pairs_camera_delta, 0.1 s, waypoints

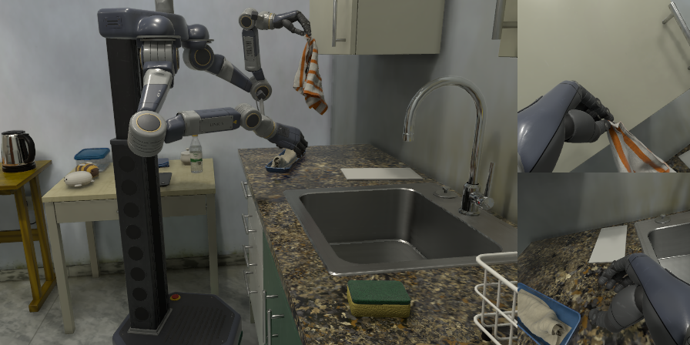R 103 -89 1418, 11 41 91, 99 2 -13, 42, tips 15 18 124, 21 75 125, 4 76 125, -13 76 122, -28 77 109. L 178 -512 1581, 68 73 -3, -69 66 29, 0, tips 13 -47 123, 22 -54 127, 3 -47 125, -13 -47 122, -28 -49 109. Base. Camera 1334, -1 -96 -27

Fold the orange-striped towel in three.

R: position x=+0 y=+0 z=+0 rotation rx=-0.1 ry=+0.0 rz=+0.0 grip=+1 thumb thumb_x=+0 thumb_y=+0 thumb_z=+0 index index_x=+0 index_y=+0 index_z=+0 middle middle_x=+0 middle_y=+0 middle_z=+0 ring ring_x=+0 ring_y=+0 ring_z=+0 little little_x=+0 little_y=+0 little_z=+0 | L: position x=+0 y=+0 z=+0 rotation rx=+0.0 ry=+0.0 rz=-0.1 grip=+1 thumb thumb_x=+6 thumb_y=-30 thumb_z=-17 index index_x=-3 index_y=+23 index_z=-10 middle middle_x=+2 middle_y=+8 middle_z=-5 ring ring_x=+0 ring_y=-1 ring_z=+0 little little_x=+0 little_y=+0 little_z=+0 | base forward=-1 left=+0 turn_left=+0.0
